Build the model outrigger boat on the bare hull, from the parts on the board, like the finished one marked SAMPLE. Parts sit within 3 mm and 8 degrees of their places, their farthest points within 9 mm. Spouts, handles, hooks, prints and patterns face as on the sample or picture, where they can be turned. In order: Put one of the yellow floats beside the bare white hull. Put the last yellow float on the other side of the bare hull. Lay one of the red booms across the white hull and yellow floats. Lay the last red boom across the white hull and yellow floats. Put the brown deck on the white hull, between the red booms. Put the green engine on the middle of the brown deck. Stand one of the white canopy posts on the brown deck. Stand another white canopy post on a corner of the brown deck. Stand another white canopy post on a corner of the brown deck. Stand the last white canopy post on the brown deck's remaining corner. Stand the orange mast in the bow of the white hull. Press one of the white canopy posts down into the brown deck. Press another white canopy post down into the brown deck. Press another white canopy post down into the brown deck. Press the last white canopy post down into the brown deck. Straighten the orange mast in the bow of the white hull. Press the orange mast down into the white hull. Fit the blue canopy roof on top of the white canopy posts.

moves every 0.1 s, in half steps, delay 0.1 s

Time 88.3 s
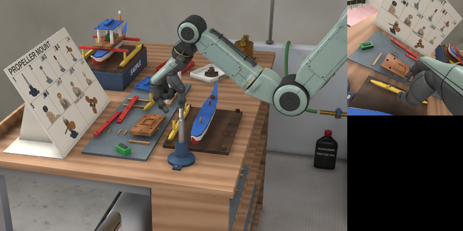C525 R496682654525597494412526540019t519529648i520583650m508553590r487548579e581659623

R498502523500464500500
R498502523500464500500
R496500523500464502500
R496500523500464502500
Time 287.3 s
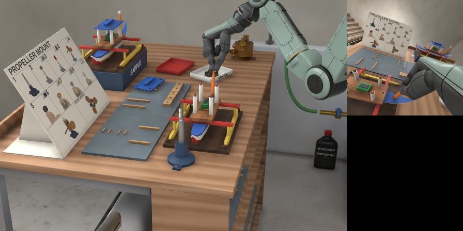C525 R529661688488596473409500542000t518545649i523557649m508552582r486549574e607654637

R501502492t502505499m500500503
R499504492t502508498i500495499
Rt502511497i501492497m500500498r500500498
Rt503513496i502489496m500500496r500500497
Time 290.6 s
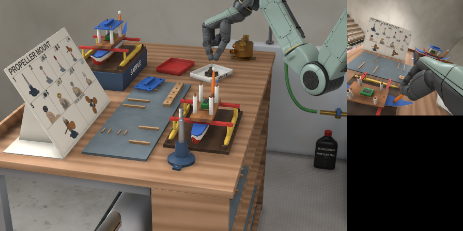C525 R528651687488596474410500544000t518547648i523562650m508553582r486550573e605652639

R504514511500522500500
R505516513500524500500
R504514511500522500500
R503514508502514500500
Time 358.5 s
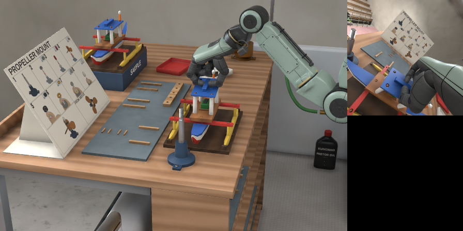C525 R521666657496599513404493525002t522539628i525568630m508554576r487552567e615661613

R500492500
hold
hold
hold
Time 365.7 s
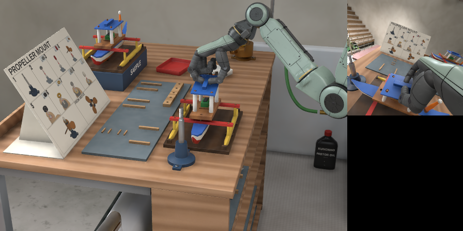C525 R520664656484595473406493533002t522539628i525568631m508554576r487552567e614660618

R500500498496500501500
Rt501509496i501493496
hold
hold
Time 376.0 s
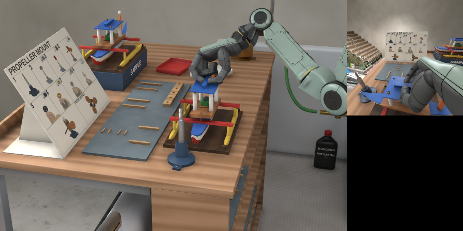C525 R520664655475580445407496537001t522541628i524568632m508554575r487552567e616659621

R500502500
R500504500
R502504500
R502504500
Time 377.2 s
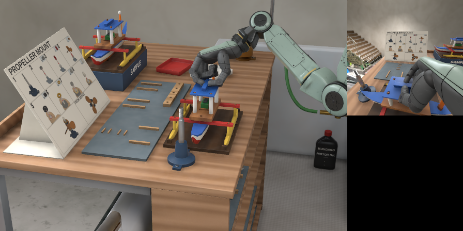C525 R520666655475581447407495537001t522540628i524568632m508554575r486552566e616660620

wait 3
R502506500t501505498i501495497
R502504500t500499500i500499500
R500502500i500501500
R500500500t500499500
R502500500498500500500t500499500i500501500
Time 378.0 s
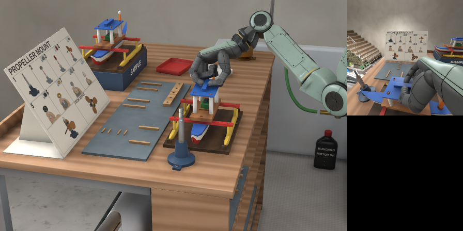C525 R520666655475580446407495537004t522539629i524570633m508554575r486552566e616660620

R502500502t500499500
Rt500495500i499505499m500500501r500499500
R500500500t500492500i499511498m500499506r500500504
Rt500492501m500498509r500498507
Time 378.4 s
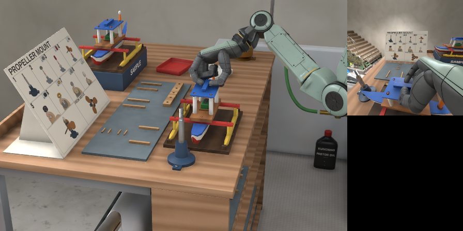C525 R521666655475580446407495537008t522536628i524573632m508554576r487551567e616660620

Rt500497500i499505499m500498509r500497512
Ri500501500m500500507r500497511
Rt500502500m500501505r500500509
Rr500500508
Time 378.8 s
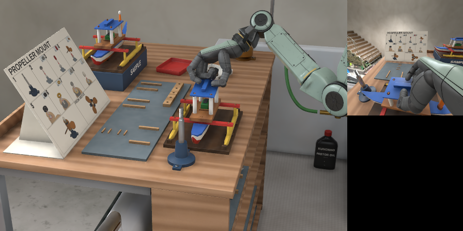C525 R521665655474580446407495537016t522531629i523581631m508552587r487548580e616660620

R498500500
R500484500m500500502
R504464499r500501501
R516454501r500500496
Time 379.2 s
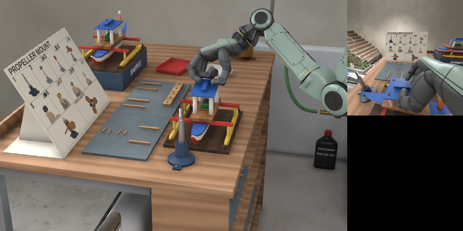C525 R521663655475580446407495537015t522532629i523581631m508552590r487548586e616660621

R531452500r500500494
R540454499m500500499
R542460498
R535470500r500500499
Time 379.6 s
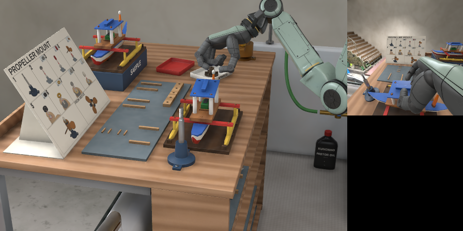C525 R528652655474580446407495537015t522533629i523581631m508552590r487548581e616659623

R524478500
R514486499
R506494501
hold
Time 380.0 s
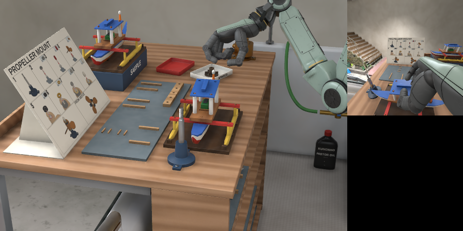C525 R533648655474580446407495537015t522533629i523581631m508552589r487548580e617659623

R500498500
hold
hold
hold
R505504517
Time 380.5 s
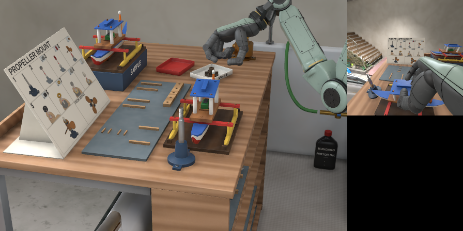C525 R533648655475580446407495537015t522533629i523581631m508552589r487548580e617659624

R510506535
R513506550
R515506558
R515506560
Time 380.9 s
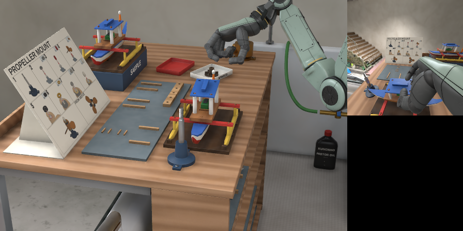C525 R535649662475580446407495537015t522533629i523581631m508552589r487548580e616658627

R515506556
R512506543
R507504527
R505502513
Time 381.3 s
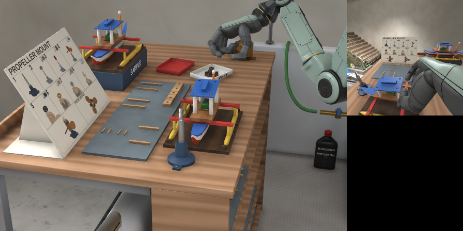C525 R538650674474580445407495537015t522533629i523581631m508552589r487548580e615656634

R501500506
R500500502
hold
hold
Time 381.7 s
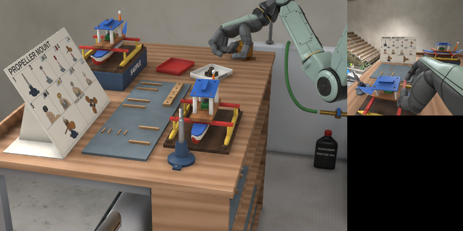C525 R538651676475580446407495537015t522533629i523581631m508552589r487548580e615656635

R500500500
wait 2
R495500495506500497500t500499500
R492500487513498495500
R487500482521498492500
R483502477527498491500
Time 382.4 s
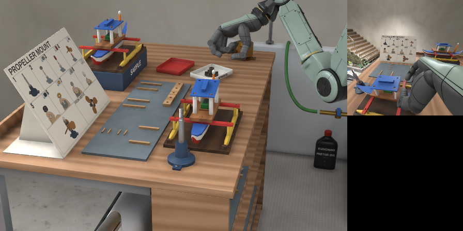C525 R538651675476582448407496536015t522532629i523581631m508552589r487548580e615656635

R481502473531496490500
R480502471533496490500
R480502471533498490500
R480502471533498490500
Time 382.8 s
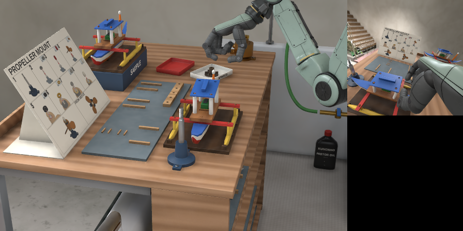C525 R534652670484594469406495533015t522532629i523581631m508552589r487548580e612657630

R480502471532496488500
R478504471532496488500
R479504473533496490500
R481504473533496490500
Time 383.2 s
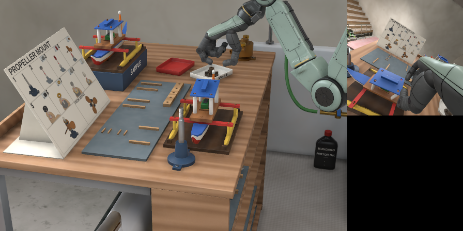C525 R530653665493600493405496529015t522532629i523581631m508552589r487548580e609658624

R480504471533498490500
R480506469533498490500
R480506471533496490500
R481506473530496488500
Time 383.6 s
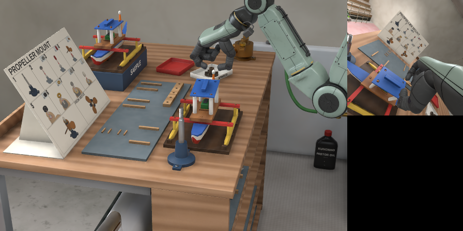C525 R526654660501598519404496526015t522532629i523581631m508552589r487548580e608659616

R481508473530496488500
R480508471533496490500
R483508475531496490500
R486510480525498491500
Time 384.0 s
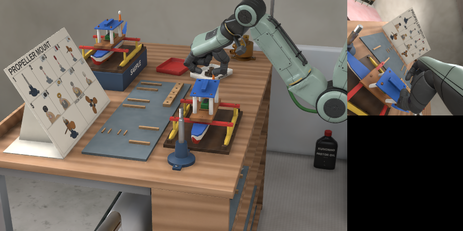C525 R522655655508592539403499523015t522532629i523581631m508552589r487548580e608659610

R490514492517498495500
R496516503510498498500
R501514506
R501508506
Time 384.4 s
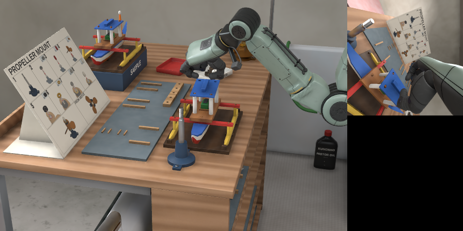C525 R520657653512583555402500521015t522532629i523581631m508552589r487548580e610660607

hold
R500502500
hold
hold
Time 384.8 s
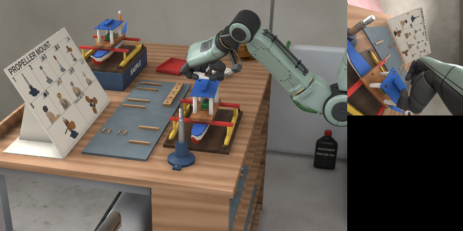C525 R520659654512583555402500521015t522532629i523581631m508552589r487548580e611660607

hold
R501506504t500504500i500496500
R502514510t500503499i500497499r500500499
R503520514t500501500i500499500r500501500
R503524514t500499500i500499500r500501500
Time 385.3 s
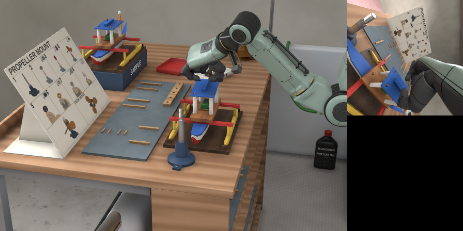C525 R520660655512583555402500521012t522534629i523578631m508552589r487548580e612660607

R502520512t501502499i501496499m500500499r500500499
R504514509t501500500i500499500m500500501r500499500
R501508506t500501500i500499500m500500501
R500506502i500501501r500500501
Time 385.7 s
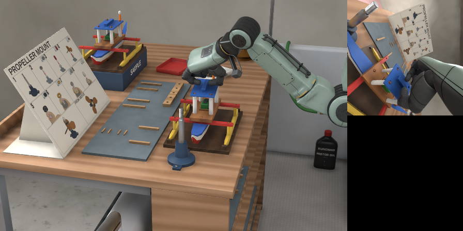C525 R520664657512583555402500521010t523535628i524576630m508552589r487548579e615661607

Ri500501500
R500500500
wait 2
R500498500t500503500i500497500
Rt500505500i500495500
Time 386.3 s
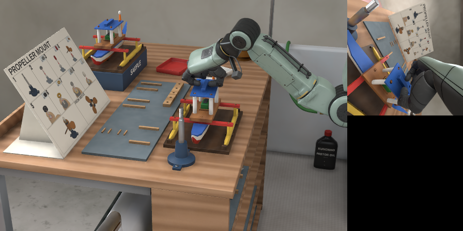C525 R521665658512583555402500521010t522535629i524577630m508552590r487548580e615661607

hold
Ri501495500
Rt500496500i501495500
Rt500496500i501495500
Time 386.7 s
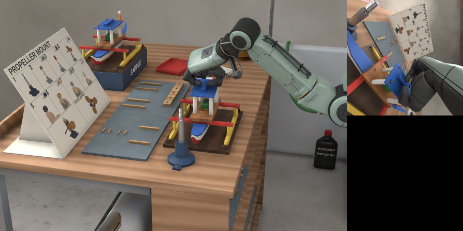C525 R521665658512583555402500521003t522540629i524572631m508552590r487548580e615661607

Rt500498500i500499500
R500502500t500503499i500498498m500500498r500500499
Rt501507497i501495496m500499496r500500496
Rt501509496i501493496
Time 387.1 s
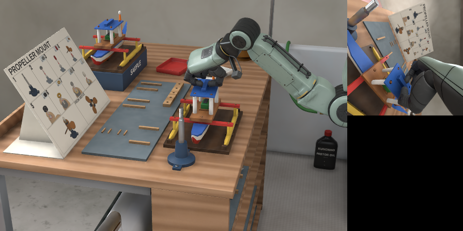C525 R520665658512583555402500521004t522537629i525569630m508552589r487548580e615661607

Rt501507497i501494497m500500496r500500496
Rt501508497i501493497m500500496r500500497
Rm500500496r500500497
Ri502492497m500500496r500500497
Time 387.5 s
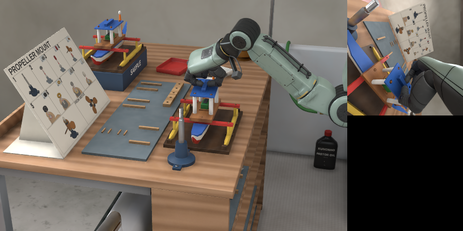C525 R520665658512583555402500521001t522539628i525568629m508552584r487548575e615661607

Rt501509497m500500496r500501497
R500498502
Rm500501497r500501497
R501500504500502498500
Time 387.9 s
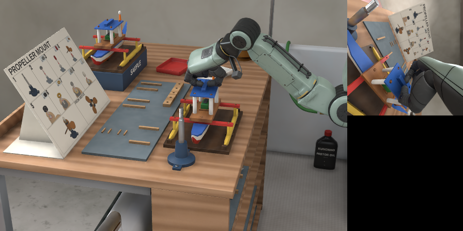C525 R521665658512583555402500521001t523540628i526568630m508552579r487549571e615661607

R503500506
R503500506500502500500m500501498r500501498
R503500504
R501500504500502500500
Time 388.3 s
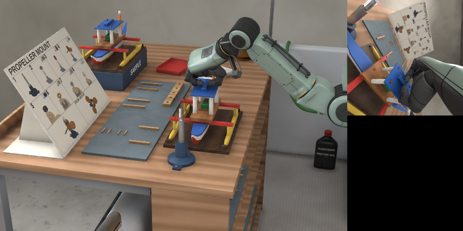C525 R521665658513583554403500522001t523540628i526568630m508553577r487550569e614661608

R500500502
hold
hold
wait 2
R500500502498500500500
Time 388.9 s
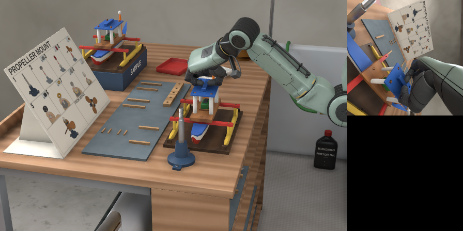C525 R521665659513583554403500523002t523540628i526568630m508554576r487551567e614661608

R500502502496500501500
R500504502494500501500
hold
R500506502496500501500
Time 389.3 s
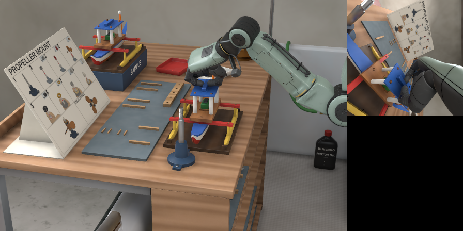C525 R521665659513585552403500523002t523540628i526568630m508554576r487551567e614661608

R500508500496500501500
R502508500
R502506500
hold
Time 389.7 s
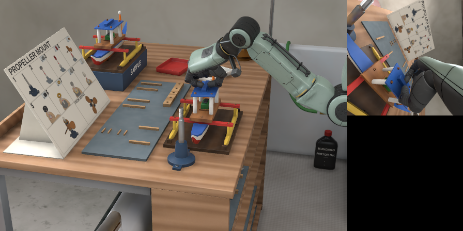C525 R521666659512586550403500523001t522540628i526568631m508554576r487551567e614661608

hold
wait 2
R500502498
R499504496
R499504494498502500500
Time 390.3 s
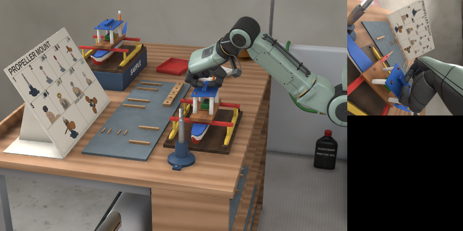C525 R521667659512586550403500523001t522540628i526568631m508554576r487551567e615661608

R499506494
R499506494
R499508494
R499510496
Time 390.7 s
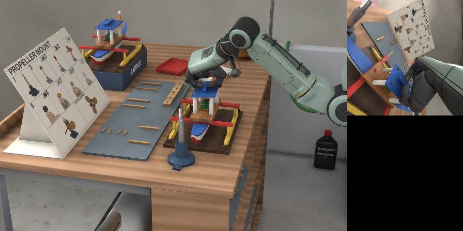C525 R521667658512586549403500524001t522540628i526568631m508554576r487551567e614661608

R500512498
R500514500t503507497r500501500
R500516500
hold
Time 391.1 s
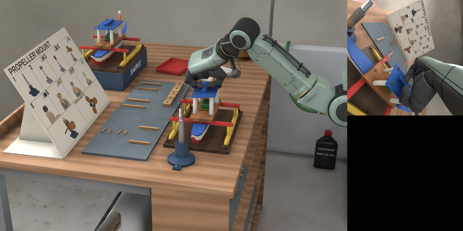C525 R521667658512586549403500524002t521540628i526568630m508554576r487551567e615661608

R500516498
hold
hold
hold
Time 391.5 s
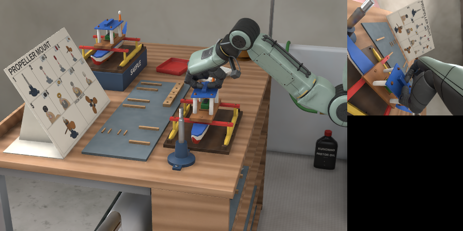C525 R521667658512586549403499524002t521539627i526567630m508554576r487552567e615661608

R502512500500502498500
R502510500
R502508500502504498500t504508498
R502504500502508498500
R502504500500510498500
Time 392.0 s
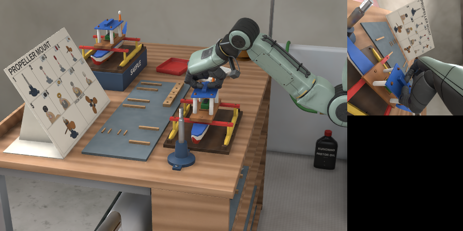C525 R521667658513586549403500526002t522539627i526567630m508554576r487552567e614661608

R500504500500510500500
hold
hold
hold
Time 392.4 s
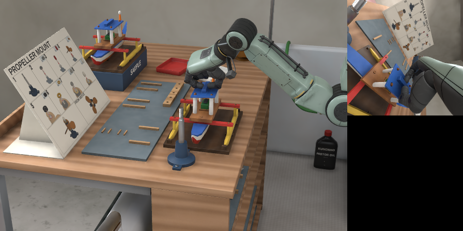C525 R521667658516586548405500532002t522539628i526568630m508554576r487552567e613661608

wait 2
Rt502504499i500496498
R500502500t499500500i500499500
Rt500499500i500501500
hold
Rt501499500i500502500
Rt501498500
Rt501495500i500506500m500500501r500500501
Rt500492500i498512500m500499506r500498505
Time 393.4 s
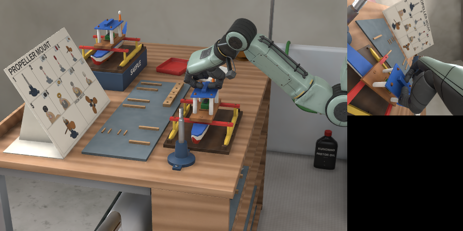C525 R521667658516586548405500532005t522537628i526569630m508554576r487552567e613660608

Rt500492501i498513501m500499507r500497508
Ri498506500m500500507r500497508
Rt501497501i499500500m500500507r500499506
Ri499497500m500500506r500500504
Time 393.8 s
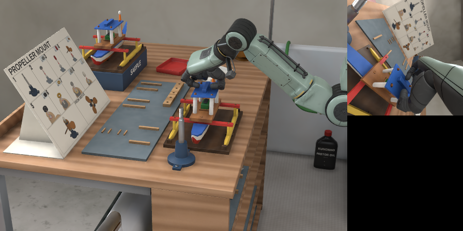C525 R521667658516586548405500532019t522529628i524582630m508553583r487548575e613660608

Rm500500504
Rt501500500m500500502
R502496500r500500501
R502480500t501501500m500500501
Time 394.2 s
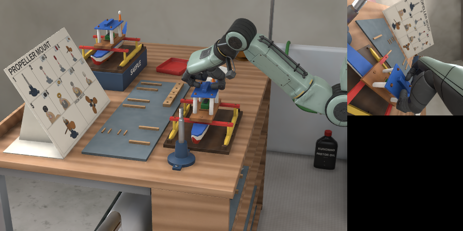C525 R521667658516586548405500532018t522529628i523579630m508552589r487548579e613660608

R500462498t500502501
R497448494t500503501
R497446492t499503500
R497460492500500498500t500503500
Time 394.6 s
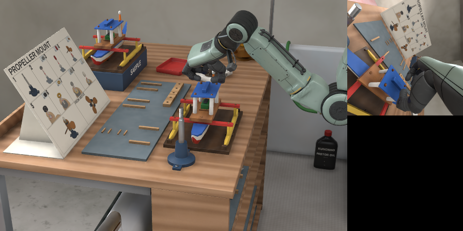C525 R521660657516586548405500532016t523531629i523579630m508552589r487548580e609660609

R497474496
R500486498t500501500
R500492498
R500496500
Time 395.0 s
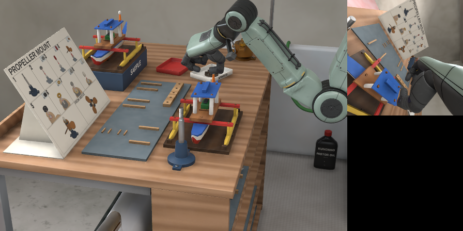C525 R521653656517586548405500532013t522534629i523579630m508552589r487548580e604658609

hold
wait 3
Rt501500500i500501501
Rt521510503i499515507m500498509r500499503
Rt546531498i500549509m498519543r499503527
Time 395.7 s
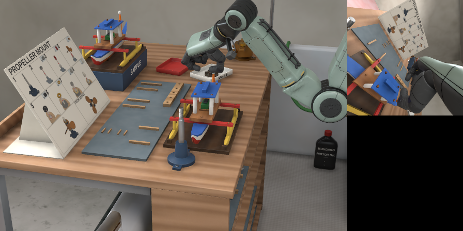C525 R521653656517586548405501532013t523534629i523579631m508552589r487548580e604658610

Rt554552483i506574496m496575559r495542560
Rt536565466i508567482m498625522r492604546
Rt501562460i511541477m500604490r493614509
Rt487540473r496576479
